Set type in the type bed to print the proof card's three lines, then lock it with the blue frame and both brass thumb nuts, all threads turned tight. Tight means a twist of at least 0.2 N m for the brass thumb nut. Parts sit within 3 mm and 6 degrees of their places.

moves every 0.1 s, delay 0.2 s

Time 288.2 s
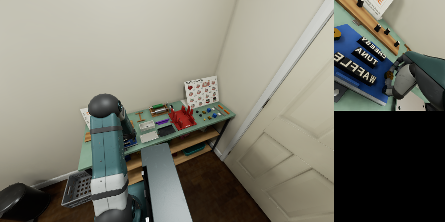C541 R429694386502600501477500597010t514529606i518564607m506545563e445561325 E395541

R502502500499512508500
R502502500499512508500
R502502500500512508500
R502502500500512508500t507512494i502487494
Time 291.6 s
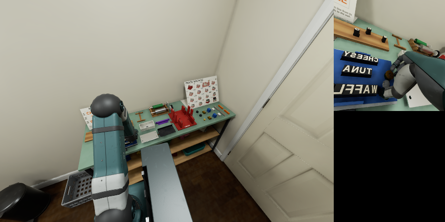C541 R429695386483598501505500600021t517522607i517572607m506543574e446561325 E395541

R499500500501485489500
R499499500501485489500
R499499500502485489500
R499500500503485490500
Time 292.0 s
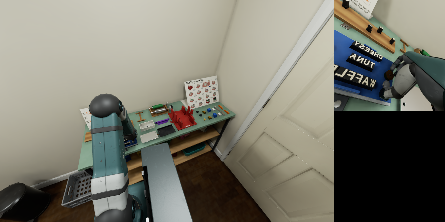C541 R430695386500600500482500598021t516521606i517572607m506543574e445561325 E395541

R499500500504485490500
R499500500504485490500
R499500500504486490500
R500501500504489492500
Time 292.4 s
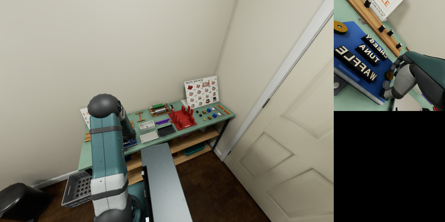C541 R430694387515599507460500591021t516521606i517572607m506543574e444561325 E395541

R500501500503492495500
R500501499501496497500
Ri500500501
hold
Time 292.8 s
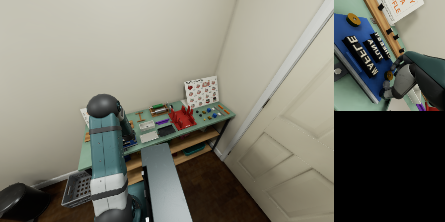C541 R430694387522597514448500586021t516521606i517573607m506543574e444561325 E395541

R500501500500500500500t501503500i500497501
Rt501505500i501495500
hold
Ri501495500
Ri500496501
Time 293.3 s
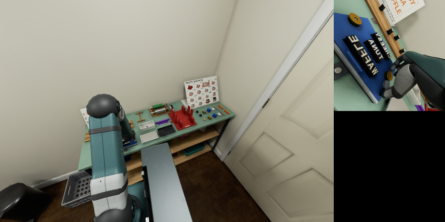C541 R430694387522597514448500585017t517524606i517569607m506543574e444561325 E395541

Rt500502500i500496501
Rt499497500i500496501
Rt500497500i501495501
Rt500503499i500497499
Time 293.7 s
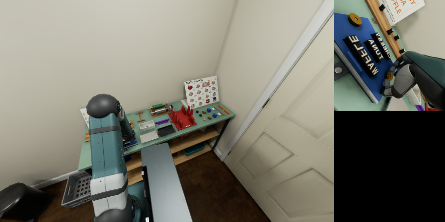C541 R430694387522597514448500585013t517526607i518565608m506543574e444561325 E395541

Rt501510497i501493496m500500497
Rt501515495i502489494
Rm500500497
Rt502513495i503487494m500500497
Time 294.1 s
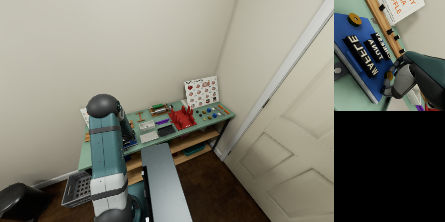C541 R430694387522597514448500585011t517528606i518564607m506543572e444561325 E395541

R501501499498503502500m500500497
R501501499497507505500m500500497
R500502499497510506500m500500497
R500502499496511507500
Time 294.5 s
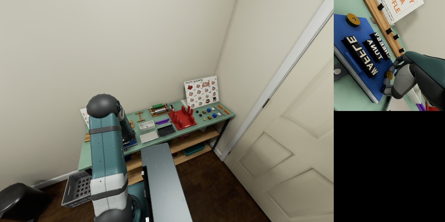C541 R430694387519598511452500588010t517528607i519564608m506544568e444561324 E395541

R500502500496511507500m500500497
R501502500497511507500
R501501500497511508500
R501501500497512508500i500487494m500501498
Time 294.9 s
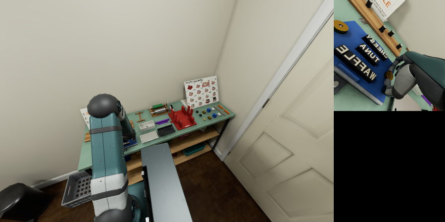C541 R430694387510599504467499594010t515528607i520564608m506544565e444561325 E395541

R501501500498512508500
R501501500498511508500
R501501500498511508500
R501501500499512508500
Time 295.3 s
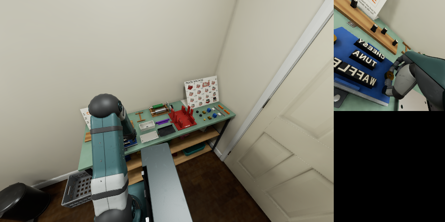C541 R429695386498600500483500599010t514529607i518564608m506545563e445561325 E395541

R501501500500512508500
R502501500500511508500t507512494
R502501500500511508500
R502501499500511508500
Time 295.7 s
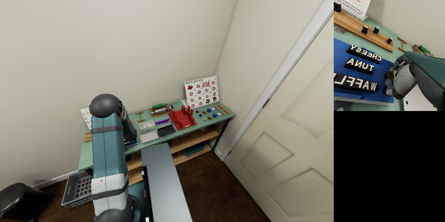C541 R429695386486599501500499600010t513529606i518564608m506545563e446561325 E395541

R502501499500510508500
R502502500500509507500
R502502500500506504500
hold
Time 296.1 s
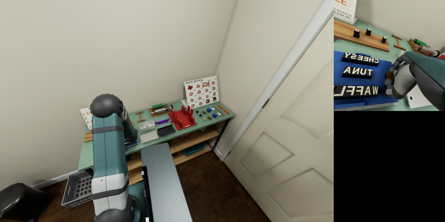C541 R428694386476597504514499599010t514529606i518564608m506545563e446562326 E395541

hold
R500500500500500500500
hold
hold
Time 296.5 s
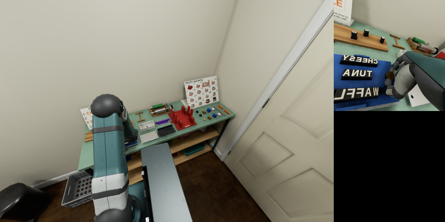C541 R428694386475597504515499599010t514529606i518564608m506545563e446562326 E395541

hold
R501501500t505508497i501491496
R503502500499501500500t501503499i500497499
Rt500499500i500501500
Rt499496501i499503500
R502501500500501501500t499494501i499506500m500500501
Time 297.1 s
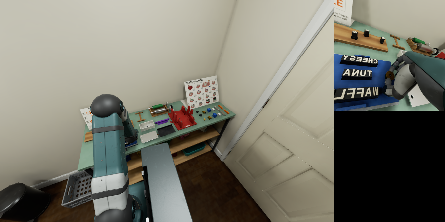C541 R429694386475597504515500599010t514529606i518564608m506545563e446562326 E395541

Rt501492500i499509499m500499505
Rt502490501i499506500m500498507
R500501500500500500500t503491501m500499507
R500501500t503494501m500500506
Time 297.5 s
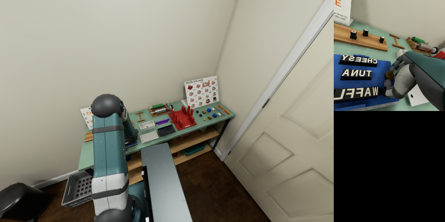C541 R429695386474597504516500599019t514524606i517572608m506544566e446562326 E395541

Rt501498500i500499500m500501505
Rt500503499i501497499m500501502
Rt500507499i501494498m500500498
Rt500509498i501493497
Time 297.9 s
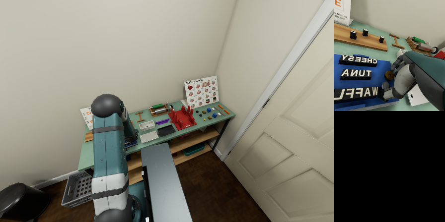C541 R429695386474597504516500599025t517518606i517573608m506543574e446562326 E395541

Rt500500501i499502501m500499500
Rm500500503
R500499500500497497500i499505502
R500499500499492494500t499497501
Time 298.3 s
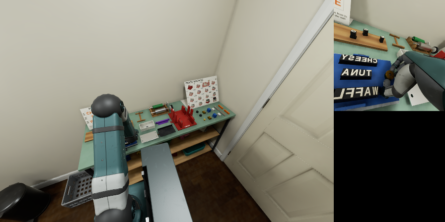C541 R429695386474597504516500599017t517524605i517569607m506543572e446562326 E395541

R500500501499489491500
R500500501500486489500
R499499500501485489500
R499500500501485489500
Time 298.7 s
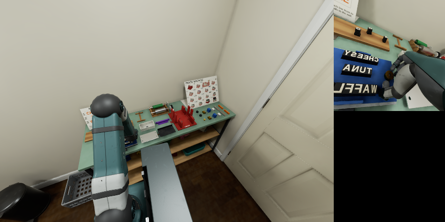C541 R429695386484599500503500600022t517521606i517572608m506543575e446561325 E395541

R499500500501485489500
R499500500502485489500t500501500
R499500500503485490500
R499500500503485490500
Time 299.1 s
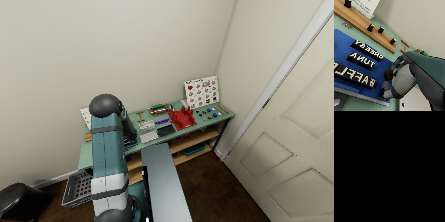C541 R430695386501600500480500598022t516520607i517572608m506543575e445561325 E395541

R499500500504485490500
R499500500504486490500
R499501500504488492500i500501500
R500501500503492494500
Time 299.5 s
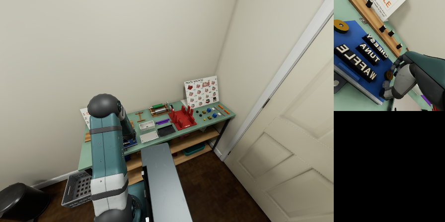C541 R430694387516598508458499591021t516521607i517572608m506543575e444561325 E395541

R500501499502496497500
hold
R500501500
R500501500499500500500t500502500i500498501
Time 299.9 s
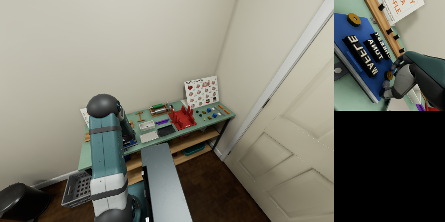C541 R430694387522597514448499586021t516522607i517573607m506543575e444561325 E395541

Rt501505500i501496501
Ri501495501
R501501500500500500500i501495500
Ri500495500
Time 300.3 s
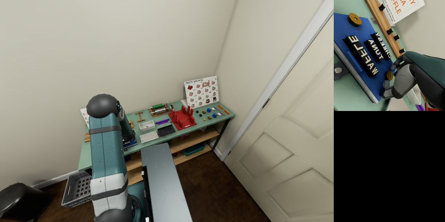C541 R430694387522597514448500586017t517524607i517570608m506543575e444561325 E395541

Rt500501500i500495500
R500501499t499497500i500495501
Ri500498501
Rt500503498i500497498m500500499
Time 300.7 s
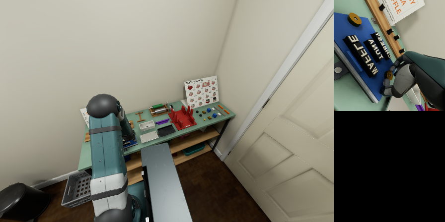C541 R430694387522597514448500586012t517526607i518565607m506543575e444561325 E395541

Rt501511496i502492495m500500497
Rt502516494i503487493
Rm500500497
Rt502515495i503485493m500500497
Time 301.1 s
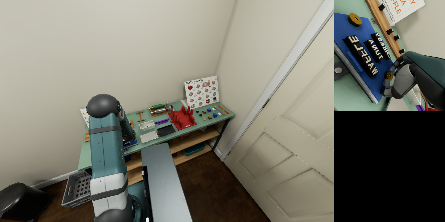C541 R430694387522597514448500586011t517528605i518564607m506543573e444561325 E395541

R500501499499503502500i502485493m500500497
R500501500497506504500t501514494m500500497
R500502500496509506500m500500497
R501502500496511507500
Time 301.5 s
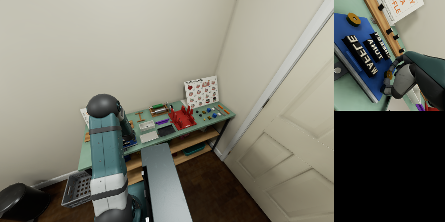C541 R430694387520597512451499587010t517529606i519564608m506544569e444561325 E395541

R501501500497511507500m500500497
R501501500497511507500
R502502500497512508500m500500497
R502502500497512508500
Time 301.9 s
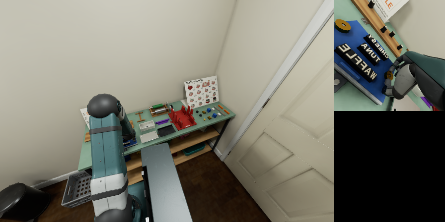C541 R430694387511599505464500593010t514529607i518564608m507544566e444561325 E395541

R502501500498512508500t507514493m500501498
R502501500498512508500
R502501500498512508500
R502501500499511508500
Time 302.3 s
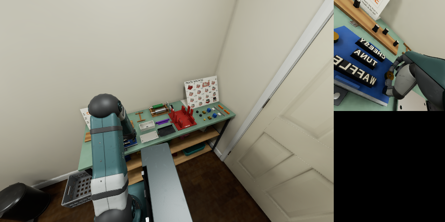C541 R429694386500600501481499598010t513529606i519564608m507544563e445561325 E395541

R501501500499511508500
R501501500500512508500
R502501500500512508500
R502501500500511508500
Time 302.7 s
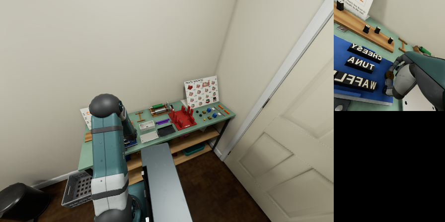C541 R429695386488599500497500600010t514529606i519564608m507545563e446561325 E395541

R502501500501510508500
R502501500501509507500
R502501500500506504500
Rt508514494
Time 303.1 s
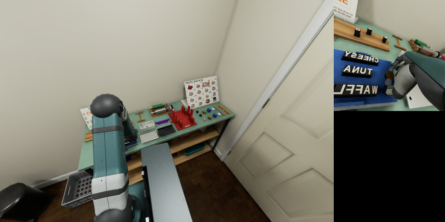C541 R429695386477597504512499599009t513530606i519564608m507545563e446562326 E395541

hold
hold
R500500500500500500500
hold
hold
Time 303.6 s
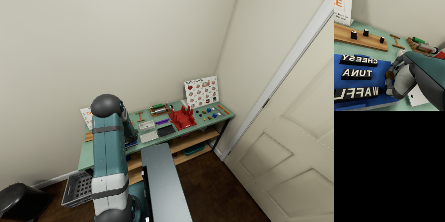C541 R428694386475597504515500599009t514530606i519564608m507545563e446562326 E395541

hold
Rt507510496i502488494
R502501500t502504498i500496498
R502501500500501500500t500499500i500501500
R502501501t499497500i499503500
R502501501t499494500i500505500
Rt500491502i498509500m500499505
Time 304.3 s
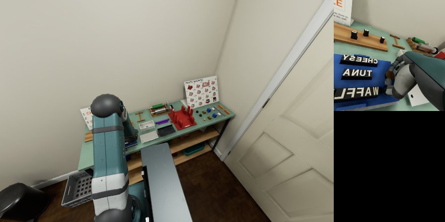C541 R429695386475597504515500599010t514530606i519565608m507545563e446562326 E395541

R501501500t502490502i499506499m500498507
Rt503492501i499503500m500499509
Rt503494500m500500506
Rt502496500m500501504
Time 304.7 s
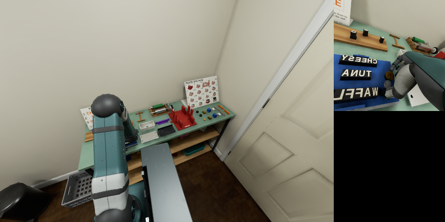C541 R429694387475597504516500599021t515521607i517573608m507543568e446562326 E395541

Rt502497500i499500500
Rt500499500i500498499
Rt499504499i500496498m500500499
R500499500t499508499i501493498m500500497
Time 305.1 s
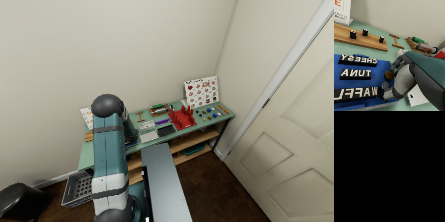C541 R429695387475597504516500599025t518518606i517572608m507544573e446562326 E395541

R499491499t499508498i501493498
R497482499500498499500t500500501i500504502m500500502
R497487499i499506502
hold
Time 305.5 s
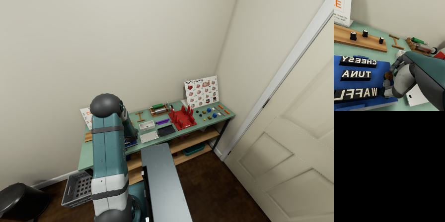C541 R429691386475597504515500599015t517525605i518566606m507544571e447559323 E395541

hold
R492498498501494497500
R484497495502488493500
R480498493502485492500
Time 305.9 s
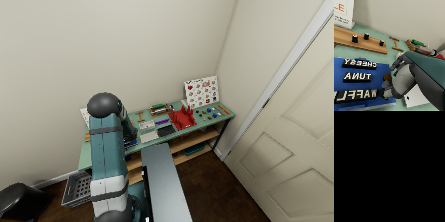C541 R427690386477597503511499599021t517521607i517572608m507544574e446558322 E395541

R480499493502485492500
R479499492502485492500
R479499492502485492500
R479500492502485492500
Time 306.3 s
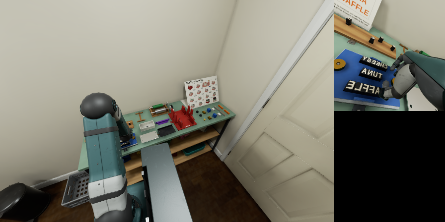C541 R419689383489599502487496599022t517521607i517572608m507544574e442557320 E395541

R479500492502485492500
R479500492503485492500
R479500492503484493500
R479500491503485493500
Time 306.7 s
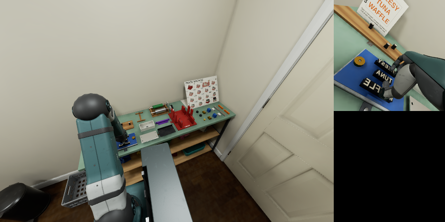C541 R411689379500600505464496593022t517521607i517572608m507544574e437557318 E395541

R480500491503485493500
R480500491503485493500
R480500491503485493500
R480501491503485493500
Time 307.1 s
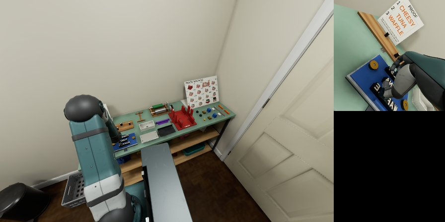C541 R403689376510599511443497582022t517521607i517572608m507544574e432557317 E395541

R481501492503486493500
R485505494503489495500
R490510495502493497500
R495512497
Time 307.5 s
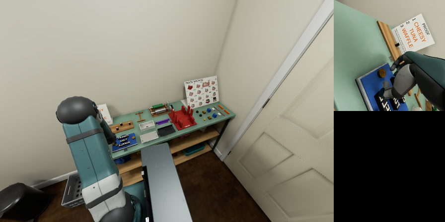C541 R396690373516597518427500568022t517521607i517572608m507544574e428558316 E395541

R498512499500499500500
R499507500
hold
R500501499500500500500
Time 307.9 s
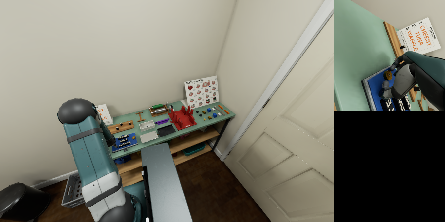C541 R394694373517597519425500566021t517521607i517572607m507544574e426561318 E395541

Rt500505500i500496501
hold
Ri500495501
Ri501495500
Rt500498500i501495500
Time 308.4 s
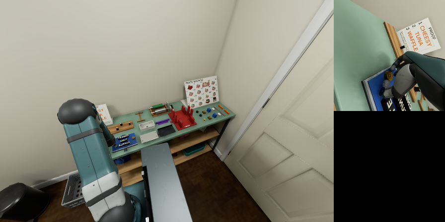C541 R394694373517597520425500566016t517525607i517569608m507544574e426561318 E395541

Rt500497499i501495500
Ri500495500
Rt500498500i500498501
Rt500505499i500497499m500500499
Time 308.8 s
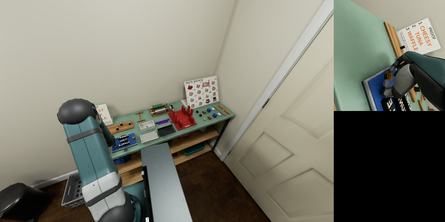C541 R394694373517597520425500566015t517523606i518563607m507544574e426561318 E395541

Rt501511497i502493496m500500497
Rt501515496i502489494
Rt501512496m500500497
Rt501513496i502486494m500500497
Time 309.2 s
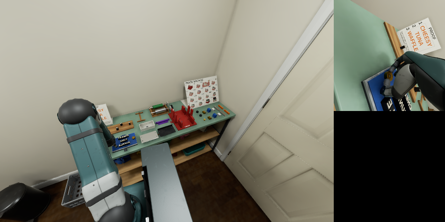C541 R394694373517597520425500566011t517527606i518563607m507544572e426561318 E395541

Rm500500497
Rt502512495m500500497
Rm500500497
hold
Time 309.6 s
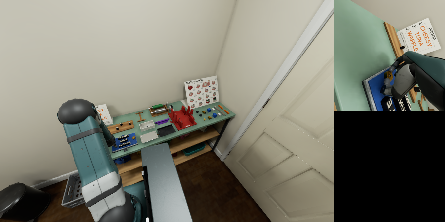C541 R394694373517597520425500566010t517528607i518563608m507544568e426561318 E395541

Rm500500497
R501502501498504502500
R502502501495508504500
R502502501494510505500m500501498
R502502501494511505500
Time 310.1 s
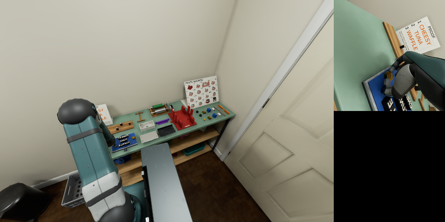C541 R394694372515598516428500570010t516528607i518564608m507544565e426561318 E395541

R502502501494511506500
R502502501495511506500
R502502500495512506500
R501502500495512507500
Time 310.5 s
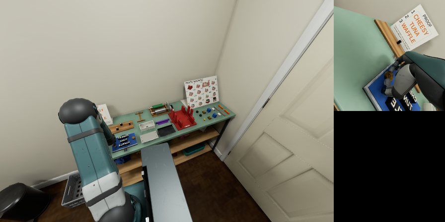C541 R394694372508600506440500580011t516528607i518564608m507545563e427561318 E395541

R501502500496512507500
R501502500496512507500
R501502500496511507500
R501502500496511507500
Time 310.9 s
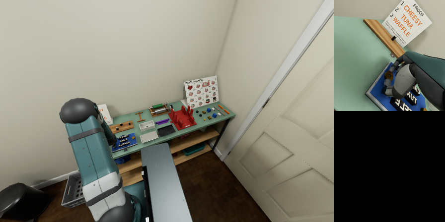C541 R393694372497600499455499589011t514528607i518564608m507545563e427561318 E395541

R502502500496512507500
R502502500497512508500
R502502500497512508500
R502502500498511508500
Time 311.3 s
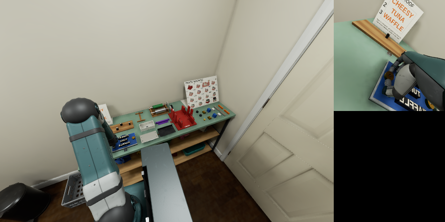C541 R393694372486599496471500596011t513528607i518564608m507545563e428561319 E395541

R501502500498509507500
R501502500498507505500
R501502500499505503500t507511495
hold
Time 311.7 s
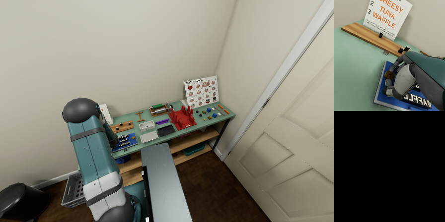C541 R393694372476597496483500599010t513529606i518564608m507545563e428561319 E395541

hold
R500500500500500500500
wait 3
Rt505510496i502487493
R500501500t502504499i501494498
Rt500499500i500501500
R500502501t500497500i500503500
Rt499494501i499505500
